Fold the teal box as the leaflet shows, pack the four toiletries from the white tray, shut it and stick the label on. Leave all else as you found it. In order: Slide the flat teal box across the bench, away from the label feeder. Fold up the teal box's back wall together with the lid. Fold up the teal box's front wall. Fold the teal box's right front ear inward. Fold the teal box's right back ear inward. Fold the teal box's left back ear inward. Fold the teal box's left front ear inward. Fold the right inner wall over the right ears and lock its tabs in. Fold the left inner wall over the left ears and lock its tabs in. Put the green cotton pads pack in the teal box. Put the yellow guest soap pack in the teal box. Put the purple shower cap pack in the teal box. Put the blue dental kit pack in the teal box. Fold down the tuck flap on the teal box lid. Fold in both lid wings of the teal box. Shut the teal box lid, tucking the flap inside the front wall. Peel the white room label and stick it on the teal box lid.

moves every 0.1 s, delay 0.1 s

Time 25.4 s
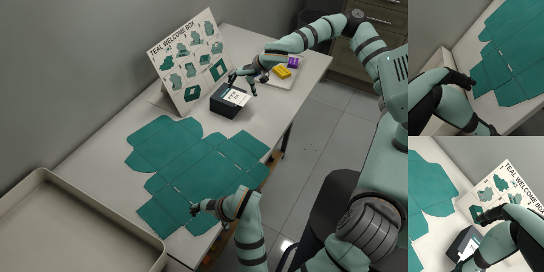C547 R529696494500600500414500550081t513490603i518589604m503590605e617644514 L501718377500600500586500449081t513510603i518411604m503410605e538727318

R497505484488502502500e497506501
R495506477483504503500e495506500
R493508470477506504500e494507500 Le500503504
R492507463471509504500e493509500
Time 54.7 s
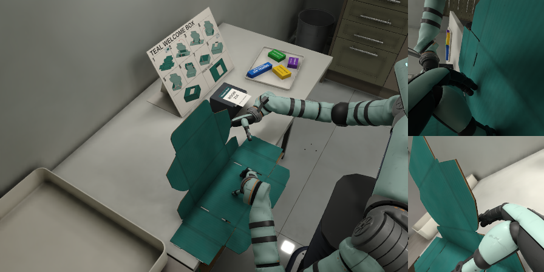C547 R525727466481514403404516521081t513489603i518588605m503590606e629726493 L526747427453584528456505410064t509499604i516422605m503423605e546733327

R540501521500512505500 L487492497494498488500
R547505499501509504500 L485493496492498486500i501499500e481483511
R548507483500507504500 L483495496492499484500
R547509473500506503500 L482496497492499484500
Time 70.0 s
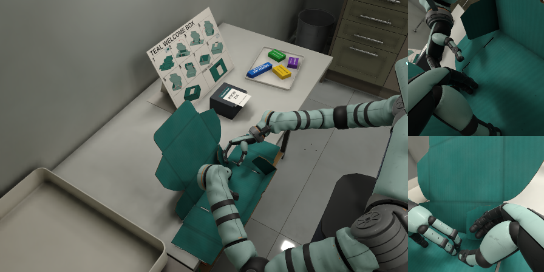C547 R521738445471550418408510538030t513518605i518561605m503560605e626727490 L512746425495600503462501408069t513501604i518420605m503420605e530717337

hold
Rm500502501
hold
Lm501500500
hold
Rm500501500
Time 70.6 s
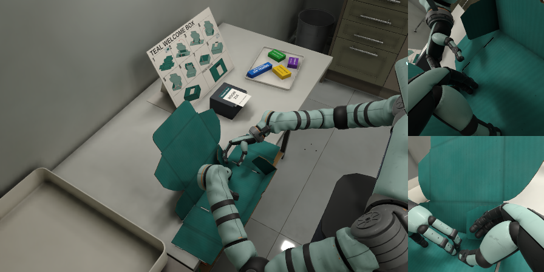C547 R521738445471550418408510538031t513518605i518561605m504562606e626727490 L512746425495600503462501408069t513501604i518420605m504420605e530717337

R500499500
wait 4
Lm501501500
Rm500500499
R501499501 Lt500495501m501501501
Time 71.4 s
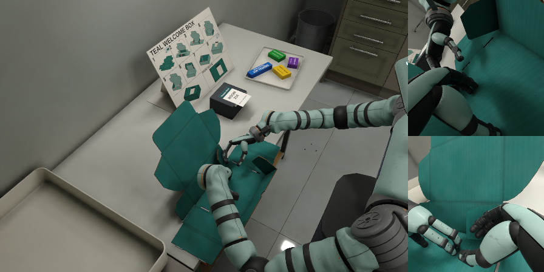C547 R521738445471550418408510538031t513518605i518561605m504561606e626727490 L512746425495600503462500408069t513501604i518420605m504420605e530717338

R509498508
R517496515 Lm500501501
R520496519e520499511
R519497521m499501501
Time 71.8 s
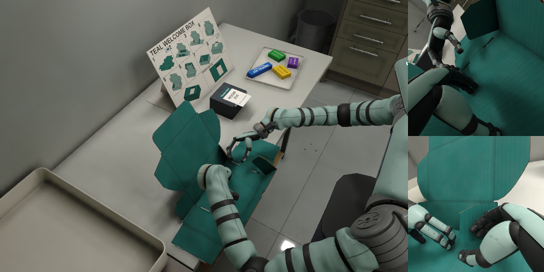C547 R526737450471550418408510538031t513518605i518561605m504561605e630726492 L512746425495600503462501408069t513501605i518420605m504420605e530717338

R514499523m500500501
R508500524
R504500515
R501500505
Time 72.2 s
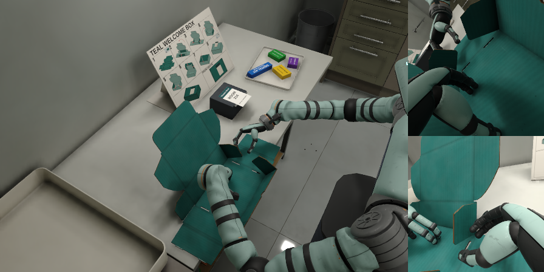C547 R531737460471550418408510538031t513518605i518561605m503561605e637724497 L512746425495600503462501408069t513501605i518420605m504420605e530717338

hold
hold
hold
hold
R500492500505495501500t500494500i500506500m500505500 L500494498t500501500i500495500m500494500
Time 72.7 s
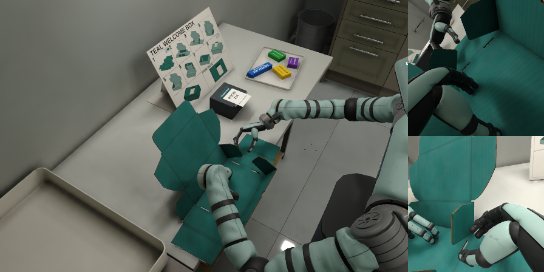C547 R531737461471550418408510538031t513518605i518561605m504561606e638724498 L512746425495600503462501408069t513501605i518420605m504420605e530717338

R500484501510489503500t500490500i500510500m500510500 L500479498501499498500t500505499i500493500m500489500
R500481501512487504500 L499464496502495495500t500509499i500493500
R502481500512487505500 L499457492502490491500t500508499i500496499m500495500
R503481500512487505500 L499456489502488488500t500505499m500499500e491483490
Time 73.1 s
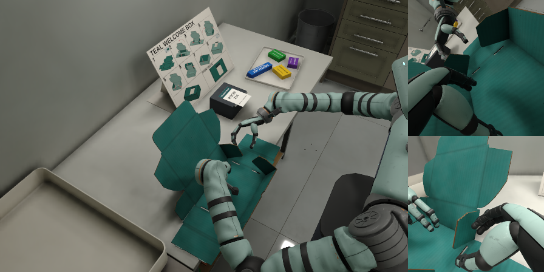C547 R531732461481560422403501524048t512509605i518570605m504570606e635719501 L511736423501600504467504406081t512507604i518412605m504410606e528713336

R502482500512488504500 L498459488502488488500e493485490
R500483499512488504500 L495468486502488487500
R499485498512487504500 L491478483502487487500
R499486495512487504500 L489488479502487487500
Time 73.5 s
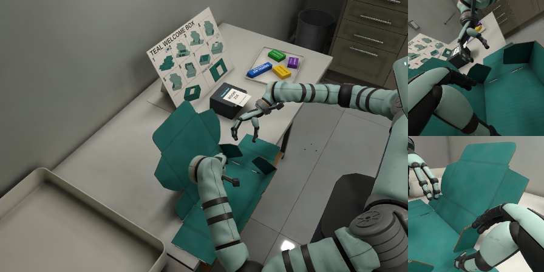C547 R532725462491573432400491505050t512508605i518571605m504571606e631712504 L510720418518598509487511401081t512510603i518412605m504410606e524706330

R498487492512488504500 L488495477502488488500
R497489489512488504500 L487499475502488488500
R497491487512487504500 L486501474502487488500
R495494484512487504500 L486501475502487488500
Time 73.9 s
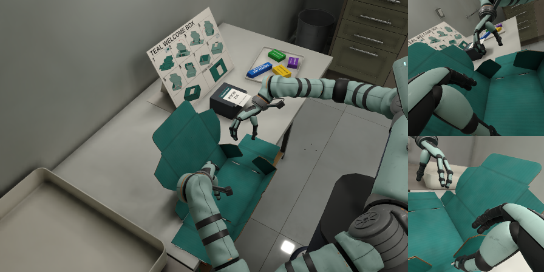C547 R531721458498584446402486483050t512508605i518571605m504571606e624707505 L505718408534593517509515402081t512510603i518413605m504410606e526705320

R494496482512487504500 L487502475502487487500
R494496481512487504500 L487502475502488487500
R494496480512488504500 L487501475502488488500
R494497480512488504500 L487501475501487488500
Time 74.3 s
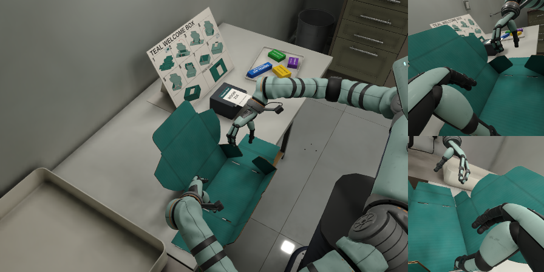C547 R528720452501592460408485464050t512508605i518571605m504571606e615703503 L499719399545585527528514405081t512510603i518412605m504410606e530705311

R494497479512487504500 L487502475501487488500
R494497479512487505500 L487502476501487488500
R494497480512488505500 L486504478501487488500
R495498480512488504500 L485506482499487488500
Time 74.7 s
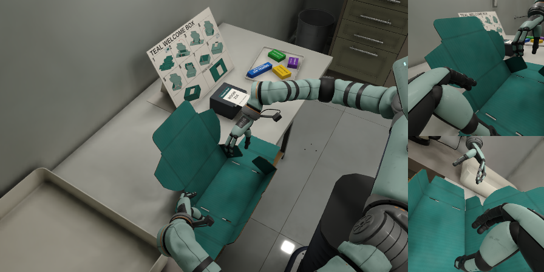C547 R524719442501598480419489443050t512508605i518571605m504571606e606699498 L493720387555574540551508415081t512510603i518412605m504410606e534704303

R494499480512488504500 L483509488496487489500
R493506479511488504500 L481513496493488491500
R493514478510488504500 L480516502491488492500
R492526482507492503500 L479518508489489492500
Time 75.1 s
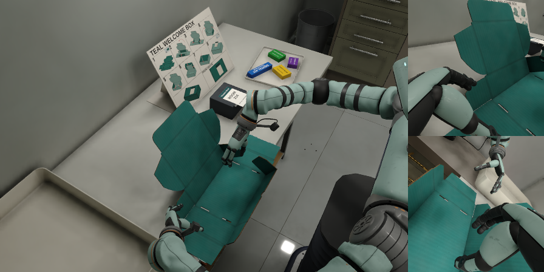C547 R521722433497600497432496427050t512508605i518571605m504571606e598696492 L484726383558567546567493426081t512510603i518412605m504410606e534703302

R492536487 L479519511487489493500
R493540490 L479520513486489494500
R494539491 L482519516488490494500
R497530494 L494518523495493496500
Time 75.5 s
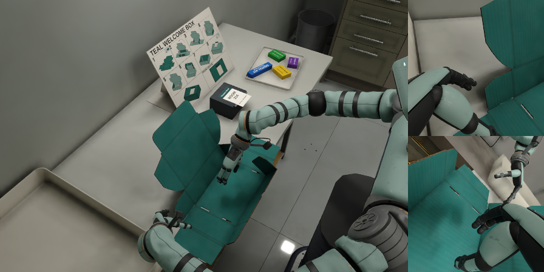C547 R517738428495600501435498424050t512508605i518571605m504571606e595703484 L474735387559568543576472441081t512510603i518412605m504410606e528701311

R500520497e502514489 L506515527502497499500
R501514499501500501500 L508508518
R502511499
R502509501
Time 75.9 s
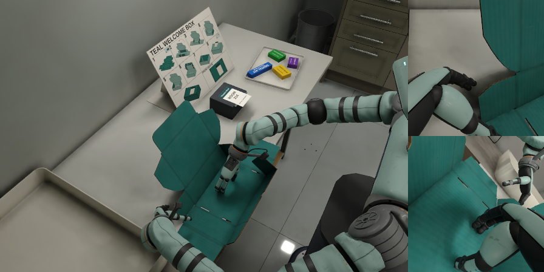C547 R516746426495600502436498424051t512507604i518571605m504571606e595709479 L475741395559567546578470445081t512510603i518412605m504410606e526704318

L500499501501499500500
Rt503501501
R501509502499500500500 L500499502500500500500
Rt504501501 L500499501
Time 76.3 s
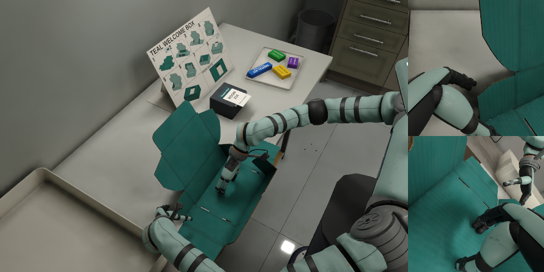C547 R516746426495600503436499424051t511507604i518571605m504571605e595709479 L475741395558567547578470445081t512510603i518412605m504410606e527704318

Ri500501501
R501509503 L506497499502500500500
Rt505502500 L517495497507500500500
L523495494511500501500e518516476
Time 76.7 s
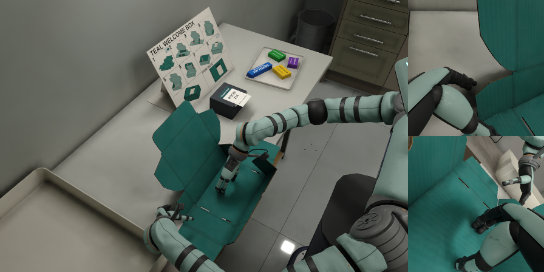C547 R516746426495600502436499423051t511507605i518570606m504571605e595709478 L477740395558565548578472444081t512510603i518412605m504410606e527705317

L520495490514500501500
Ri499501500 L518495489515501500500
Rt505502501 L520495490515501500500
L524494494512500500500
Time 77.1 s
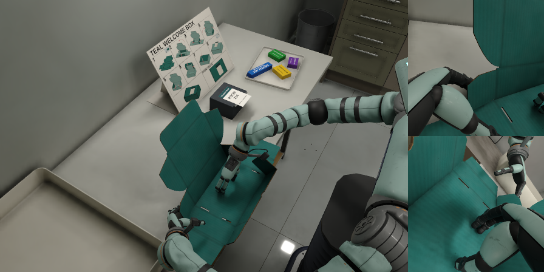C547 R516746426495600502436498423051t511507604i518571606m504571605e595709479 L486738392557555561578485439081t512510603i518412605m504410606e536712307

Rt506502501 L529492501i500498499
Ri499502500 L530492511i500498499
Rt506503501 L527494519
L521498526i501497499
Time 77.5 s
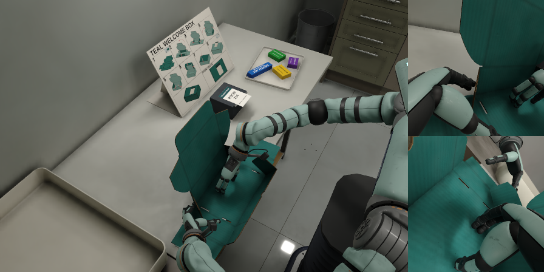C547 R516746426495600502436499423051t511507604i518570606m504571605e595709479 L498735393557551565579490439081t512510603i517413605m504410606e543715300

Ri499502500 L514502531i501496499
Rt507503500 L507506531
L501508528i501497499
L499506520
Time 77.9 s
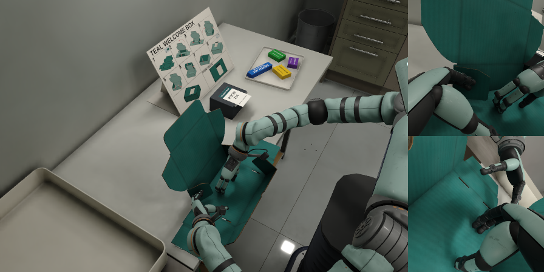C547 R516746426495600503436499423051t512507605i518571605m504571605e595709478 L503737406557550565578490438081t512510603i518410604m504410606e542717304

Rt507503500 Li500501500
L500500502i500502501m500500499
hold
Lm500499499
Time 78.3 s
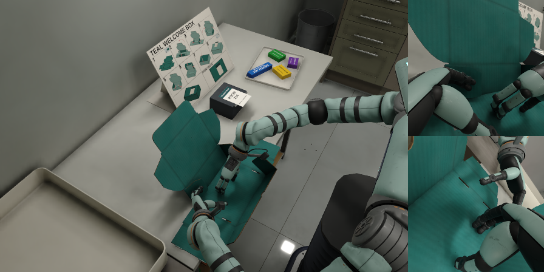C547 R516746426495600502436499423051t512507604i518572605m504571605e595709479 L503738409557550565578490438081t512510603i518410604m504411606e540719308

Rt507503501
Ri499500500
Rt508503501
hold
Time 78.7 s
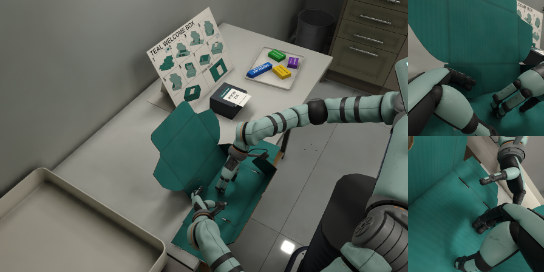C547 R516746426495600503436499423051t512507604i518572605m504571605e595709479 L503738409557550565578490438081t512510603i518411604m504411605e540719309

Lm499498500
R502509501
hold
Ri499499499
hold
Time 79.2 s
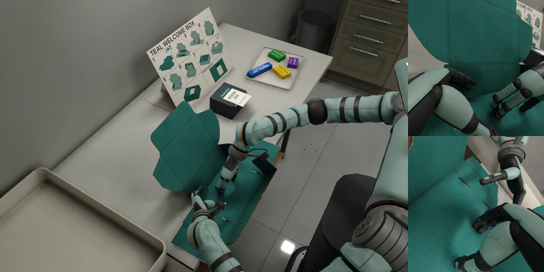C547 R516746426495600503436499423051t512507605i517572605m504571605e595708478 L503738409557550565578490438081t512510603i518411604m503410605e540719308

hold
Ri501500501 Lm500499500
hold
hold
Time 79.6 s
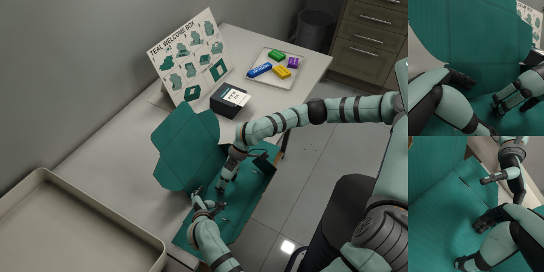C547 R516746426495600503436500423051t512507605i517571605m504571605e595708478 L503738409557550565578490438081t512510603i518411604m503410605e540719308

hold
hold
L500496492
Ri501501500 L500491478
L497490469
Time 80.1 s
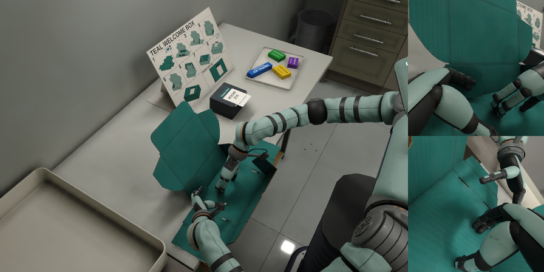C547 R516746426495600503436499423051t513507605i517571605m504571605e595708479 L503738408557550565578490438081t512510603i518411604m503410605e541718307

L490493467
L484497466500501500500
L481500465500502502500m500501500
Rt508504500i501501500 L484501462501504504500
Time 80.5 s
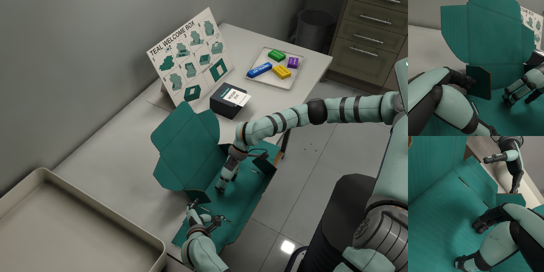C547 R516746426495600503436499423051t513507605i517571605m504571605e595708479 L498735393557550565578490438081t512510603i518411604m503410605e543714299

L492502457501505506500
L506505457501505507500
L523508462501505506500
L535510467501506505500
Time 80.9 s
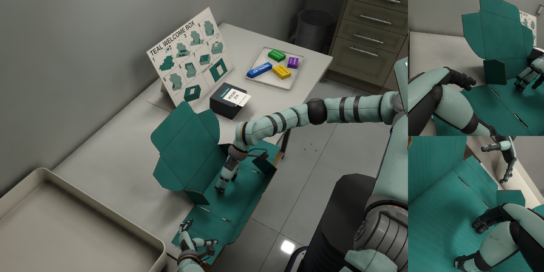C547 R516746426495600503436499423051t513507604i518571605m504571605e595708479 L495737375557554562574498433081t512510603i518411604m503410605e549713292

Rt507504500i501501500 L539511470501506505500
L539511471501505505500
L539512471501505505500
L540512475501505505500e539505486
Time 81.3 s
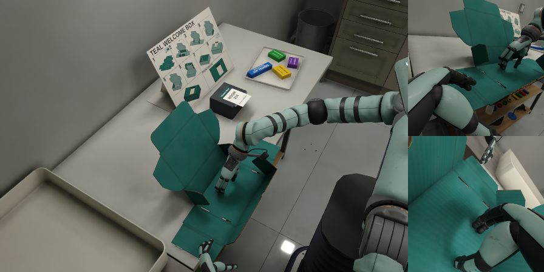C547 R516746426495600503436499423051t513507604i518571605m504571605e595709479 L511742361557558558569505428081t512510603i518411604m503410605e564714281

L540511482500505505500
Ri501500501 L536510496500504503500
L529508515
L519505521
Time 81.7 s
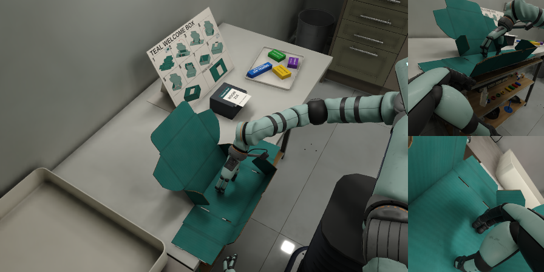C547 R516746426495600503436499423051t513507604i518571605m504571605e595709479 L526746353556562556565510424081t512510603i518411604m503410605e580716276

L508502512
Rt507503501
Ri501500500
hold
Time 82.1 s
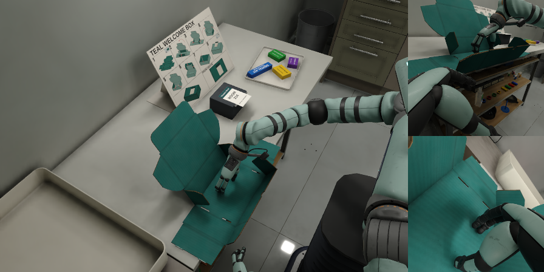C547 R516746426495600502436498423051t513508604i518571606m504571605e595709479 L532749358556562555564510424081t512510603i518411604m503410605e582718277

hold
hold
Rt506504501 L500499501
hold
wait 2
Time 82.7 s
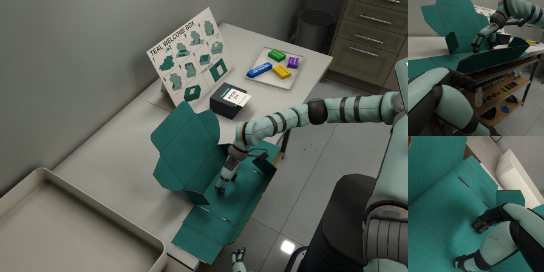C547 R516746426495600503436499423051t513508605i518571606m504571605e595708478 L532749358556561555564510423081t512510603i518411604m503410605e582718277

Rt502503500i500498500m500499500 L494496511
Rt501509499i500494499m500496499 L486492520
Rt501515498i500490499m500494499 L479488519
Rt502516498i500490499 L475485516
